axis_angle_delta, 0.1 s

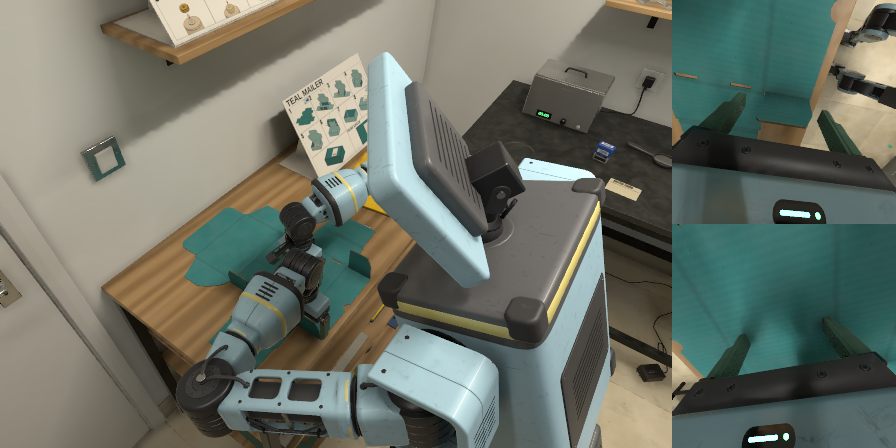R 523 -29 815, 0 -1 -100, 100 1 0, 102. L 403 102 852, 1 -1 -100, -100 3 -1, 101. Base. Camera 1 549 1802, 40 -57 -72, -81 -58 1

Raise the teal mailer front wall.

right position: -0.1 0.1 -1.5; rotation: -0.01 0.94 0.33 0.3
left position: 0.3 0.1 -0.1; rotation: -0.43 0.88 0.19 0.1
base: 0.0 0.0 0.0
